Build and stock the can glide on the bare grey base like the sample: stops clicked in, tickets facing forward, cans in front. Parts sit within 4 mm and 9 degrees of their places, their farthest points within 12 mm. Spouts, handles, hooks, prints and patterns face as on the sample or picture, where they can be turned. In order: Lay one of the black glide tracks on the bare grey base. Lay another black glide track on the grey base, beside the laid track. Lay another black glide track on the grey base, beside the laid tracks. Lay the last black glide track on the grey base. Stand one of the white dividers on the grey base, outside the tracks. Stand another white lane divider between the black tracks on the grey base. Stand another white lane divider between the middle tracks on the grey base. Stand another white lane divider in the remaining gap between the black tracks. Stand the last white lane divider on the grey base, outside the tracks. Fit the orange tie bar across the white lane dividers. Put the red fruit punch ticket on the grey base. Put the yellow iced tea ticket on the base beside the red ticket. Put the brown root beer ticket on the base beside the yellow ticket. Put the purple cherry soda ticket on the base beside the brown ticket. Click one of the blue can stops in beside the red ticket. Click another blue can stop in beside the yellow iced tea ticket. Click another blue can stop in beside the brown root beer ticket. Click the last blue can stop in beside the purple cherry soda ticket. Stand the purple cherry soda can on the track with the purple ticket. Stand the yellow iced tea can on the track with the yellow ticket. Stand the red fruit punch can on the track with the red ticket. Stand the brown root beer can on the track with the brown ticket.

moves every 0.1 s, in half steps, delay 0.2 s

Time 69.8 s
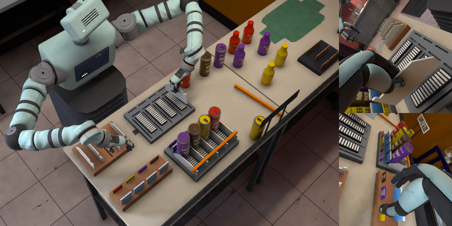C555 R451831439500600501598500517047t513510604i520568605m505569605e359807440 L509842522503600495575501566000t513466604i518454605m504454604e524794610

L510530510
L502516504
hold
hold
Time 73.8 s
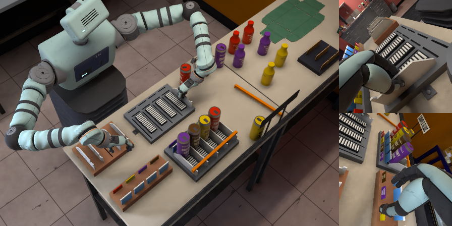C555 R451831439500600501598500517047t513510604i520568605m505569605e359807440 L516861527490599505579505561000t513467604i518454605m504455603e527802606

Lt500502500i499497500m500497500
Lt500504500i499496500m500497500
Lt500504500i500497500m500498501
Lt500504500i502497500m501498501
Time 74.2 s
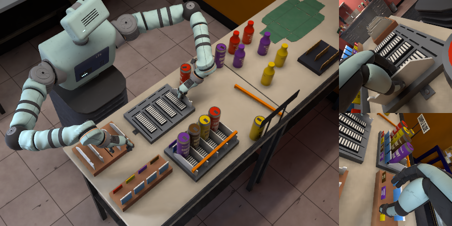C555 R451831439500600501598500517047t513510604i520568605m505569605e359807440 L516862527489599506579505561004t513469604i518451605m504452603e527802606

Lm501498501
Lm501498501
Li501499500m501498501
hold
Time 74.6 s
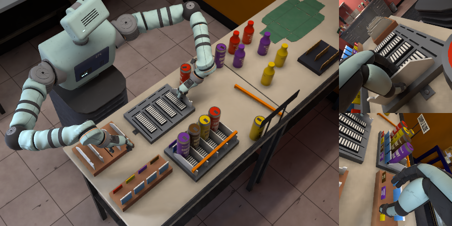C555 R451831439500600500598500517047t513510604i520568605m505569605e359806440 L516862527489599506579505561012t512473604i519448605m504449604e527802606

hold
L499482502t500503500i500498500m500497500e500490497
L497464500e498480499
L491444495498500499500
L479434489
L454444472500498497500
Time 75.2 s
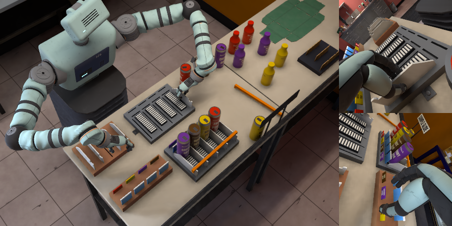C555 R451831439500600501598500517047t513510604i520568605m505569605e359807440 L516859527490599506579505561017t512475604i520446605m505446605e526800607

L430462454500498497500
L417480444498498499500
L412490440497498498500e503494440
L411494442e500490432
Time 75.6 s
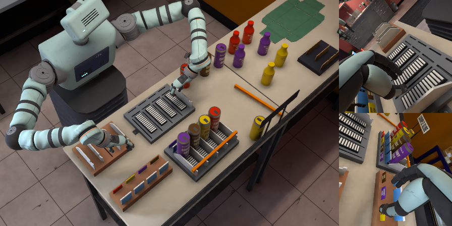C555 R451831439500600500598500517047t513510604i520568605m505569605e359807440 L507847521492600505578503562018t512476604i520445605m505445605e526796603

L411494442497498498500e498488428
L411496442497498498500e493490421
L411496442497498498500e488492417
L414496441497498498500e480486414
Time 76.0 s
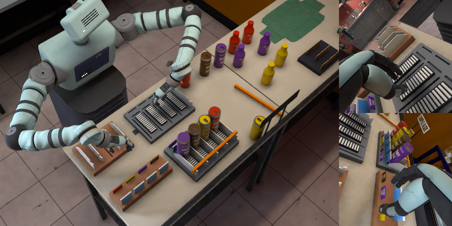C555 R451831439500600500598500517047t513510604i520568605m505569605e359807440 L488846507494600504578502563019t512476604i520445605m505445605e526794589

L414496441497498498500
L411496442497498498500
L411496442497498498500
L413496443497498498500e450484414
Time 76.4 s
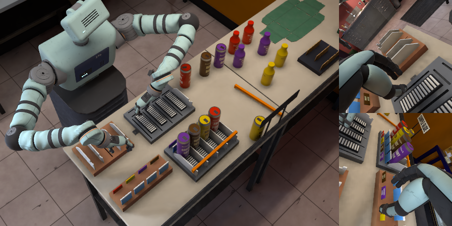C555 R451831439500600501598500517047t513510604i520568605m505569605e359807440 L471846496496600503577501564019t512476604i520445605m505445605e521790571

L413498443497498498500e443482416
L417504444497498498500e440490421
L423514449497498498500e444500429
L445528463e454514445
